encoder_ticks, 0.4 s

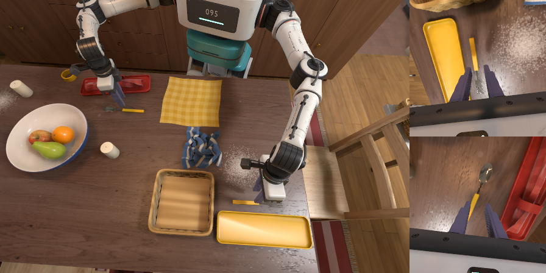R joints 82 51 -72 95 85 -101 103, 492 -283 73, 2 -1 -100, -86 -51 -1, 35. L joints 92 30 -88 38 85 -83 -64, 677 365 73, 19 4 -98, -93 -30 -20, 30. Torso joints 232. Base. Camera 837 214 754, -41 -13 -90, -34 94 2
2977,2624,1228,3131,3013,895,3218,35,3100,2387,1042,2482,3016,1105,1321,30,232,0,0,2048

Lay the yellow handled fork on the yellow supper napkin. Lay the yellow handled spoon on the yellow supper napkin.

2966,2597,1228,3106,3002,899,3352,35,3088,2350,1043,2398,3011,1123,1286,30,232,0,0,2048
